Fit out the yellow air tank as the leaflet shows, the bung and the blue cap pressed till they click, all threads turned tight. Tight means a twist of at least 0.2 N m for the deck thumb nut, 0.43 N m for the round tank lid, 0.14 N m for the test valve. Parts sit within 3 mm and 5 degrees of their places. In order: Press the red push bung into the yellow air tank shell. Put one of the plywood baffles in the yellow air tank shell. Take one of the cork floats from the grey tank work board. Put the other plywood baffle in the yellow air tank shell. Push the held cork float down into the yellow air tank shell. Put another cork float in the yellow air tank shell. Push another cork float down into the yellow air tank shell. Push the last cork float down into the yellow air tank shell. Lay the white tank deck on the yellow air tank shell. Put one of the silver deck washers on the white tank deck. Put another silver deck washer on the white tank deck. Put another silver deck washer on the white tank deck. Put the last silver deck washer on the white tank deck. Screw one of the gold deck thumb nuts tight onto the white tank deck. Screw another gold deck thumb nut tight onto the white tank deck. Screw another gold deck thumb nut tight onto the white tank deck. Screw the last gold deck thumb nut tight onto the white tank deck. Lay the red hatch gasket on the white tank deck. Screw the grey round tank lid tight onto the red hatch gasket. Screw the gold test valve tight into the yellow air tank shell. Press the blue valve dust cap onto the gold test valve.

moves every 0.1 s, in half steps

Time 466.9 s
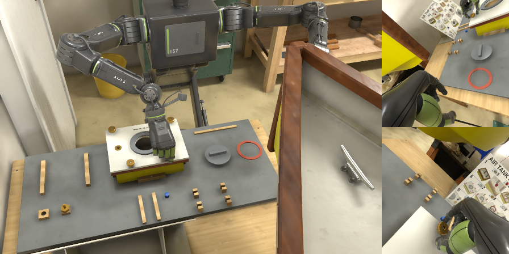C544 R482739461499600500543501410018t515523624i515570625m507543573r490539564l479539559e405665511 L593724500500600500555500584022t515479624i515427625m507457574r490460566l479461560e624676592

R499498498500430497500r500501502
R499498498500436497500
R499498498500438500500e483548497
R500498500500434500500e486576490
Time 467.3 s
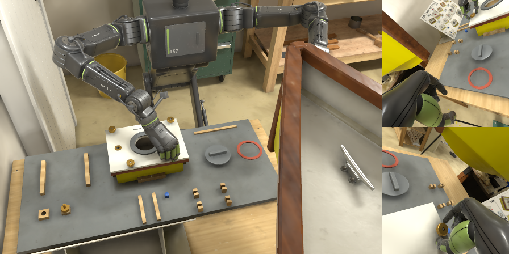C544 R483738460499600500581501442019t515523624i515570625m507543574r490540566l478539559e401671512 L593724500500600500555500584022t515479624i515427625m507457574r490460566l479461560e624676592

R498498501500430500500e496582488
R498498501499426498500e515578483
R500500503499416498500
R501498502500406500500t501503500i500497500
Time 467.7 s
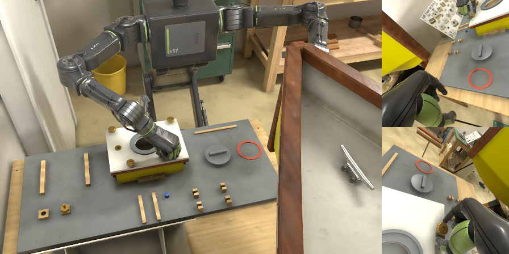C544 R483738460500600500600500494019t515523624i515570625m507543574r490540566l478539559e403686508 L593724500500600500555500584022t515479624i515427625m507457574r490460566l479461560e624675592

R502498503500414500500t501505500i500496500
R502498503500436500500t500504500i499496500
R500498503500460500500t500504500i500495500
R500496503500482500500t500499500i500495500
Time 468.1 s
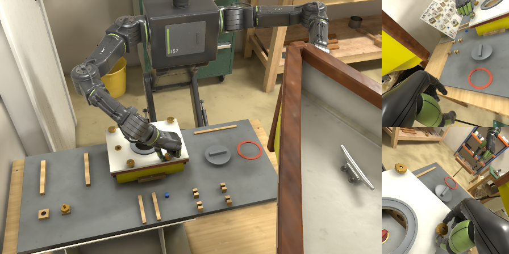C544 R483739460500600501591500542013t515527624i515565625m507543574r490540566l478539559e415690503 L593724500500600500555500584022t515479624i515427625m507457574r490460566l479461560e624675593

R497498502500512500500i501495500
R496498501498540501500t500504499i500497499
R494498499498568501500t501510498i501494498m500500498r500500497l501500498e442484521
R494498499500590500500t501511498i501492498m500500497
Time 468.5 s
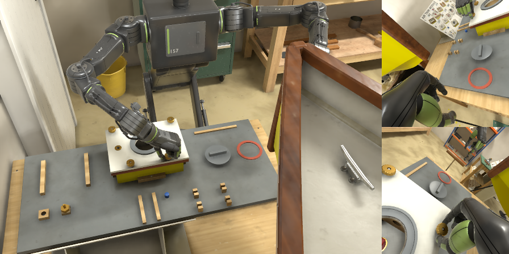C544 R483739460499600500599501517011t515528624i515564625m507544573r490540565l479539559e408688506 L593724500500600500555500584022t515479624i515427625m507457574r490460566l479461560e624676593

R496498501499592498500t502511498i502490497m500500497r500500497l501500497e441462531
R497498502499584498500t502511497i502489496m500500497r500500497
R497498502499578498500t502511497i501487496m500500497l500500498
R498498501499574498500m500500497r500500497l500500498
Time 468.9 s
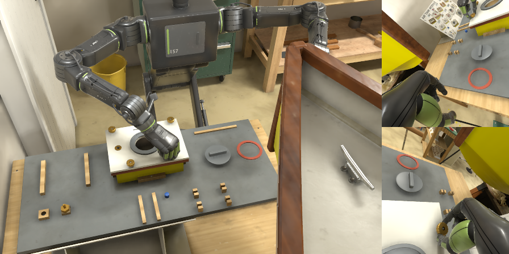C544 R483739460500600500592501462009t514529624i516564625m507544570r490540562l479540556e399681511 L593724500500600500555500584022t515479624i515427625m507457574r490460566l479461560e624676593

R497498502500572500500m500500497l500500498e502464503
R497498502500572500500t503510497i502490497m500500497r500501497l500501498
R497498502500578500500t503511497i502489496m500500497l500501498e525474490
R497498502500584500500t502511497i502488496m500500497r500501498l500501498
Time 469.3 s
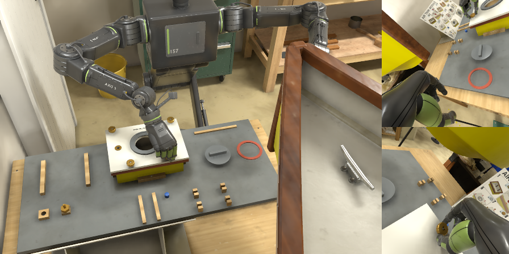C544 R482739460500600500553501415010t515529624i516563625m507544565r490541558l478541553e401674511 L593724500500600500555500584022t515479624i515427625m507457574r490460566l479461560e624676592

R497498502500590500500m500501498r500501498l500501498
R500498503500596500500e567486470
R500498503500604500500t501510498i501490497m500501499r500501499l500501499
R498498501500608500500t502511497i502488497r499502499e593494469
